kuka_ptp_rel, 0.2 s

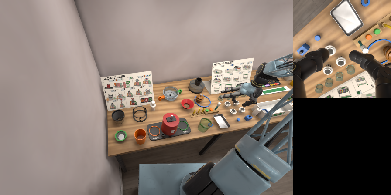R joints 56 44 21 95 -17 45 -89, 604 -456 239, 2 4 -100, 49 87 4, 36, tips 0 -36 176, 30 124 158, 0 23 176, -30 124 158. Torso joints 597. Base. Camera 18 202 985, 65 0 -76, -1 -100 0

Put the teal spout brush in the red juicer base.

PTP_REL {A1 -2.66, A2 1.88, A3 -0.81, A4 -0.98, A5 0.46, A6 -1.26, A7 3.94}
GRIP(38.7)
SET_index({index_x 0.0, index_y 1.5, index_z -2.5})
SET_middle({middle_x 0.0, middle_y 5.4, middle_z 1.9})
SET_ring({ring_x 0.0, ring_y 0.5, ring_z -1.5})
